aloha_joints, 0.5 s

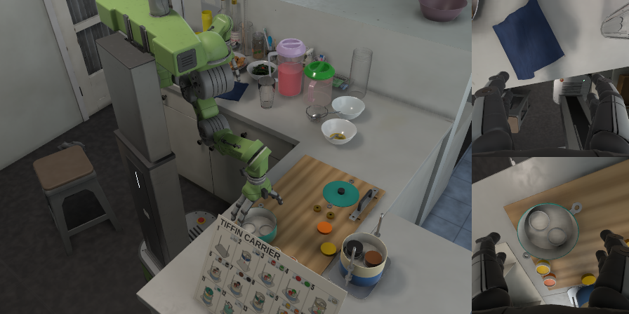R joints 98 -55 85 84 116 153 22, 49 -465 107, 0 -1 -100, 100 -7 0, 126, tips 19 -85 140, 18 84 140, -18 85 140, -18 -85 140. L joints 10 -27 91 52 70 -160 151, 462 265 149, 0 0 -100, 0 -100 0, 126, tips 18 74 147, 18 -74 147, -18 -74 147, -18 74 147. Torso joints 700. Base. Camera -592 -1262 1253, 43 61 -66, 79 -61 -5
[0.171, -0.463, 1.596, 0.913, 1.228, -2.791, 2.629, 1.00, 0.018, 0.074, 0.147, 0.018, -0.074, 0.147, -0.018, -0.074, 0.147, -0.018, 0.074, 0.147, 1.714, -0.957, 1.489, 1.470, 2.030, 2.665, 0.380, 1.00, 0.019, -0.085, 0.140, 0.018, 0.084, 0.140, -0.018, 0.085, 0.140, -0.018, -0.085, 0.140, 0.700, 0.000, 0.000, 0.000]

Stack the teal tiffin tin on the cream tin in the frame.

[0.172, -0.448, 1.584, 0.908, 1.226, -2.788, 2.625, 1.00, 0.018, 0.074, 0.147, 0.018, -0.074, 0.147, -0.018, -0.074, 0.147, -0.018, 0.074, 0.147, 1.704, -0.960, 1.488, 1.475, 2.026, 2.666, 0.388, 1.00, 0.019, -0.086, 0.140, 0.018, 0.085, 0.140, -0.018, 0.085, 0.140, -0.018, -0.085, 0.140, 0.700, -0.002, -0.001, 0.002]
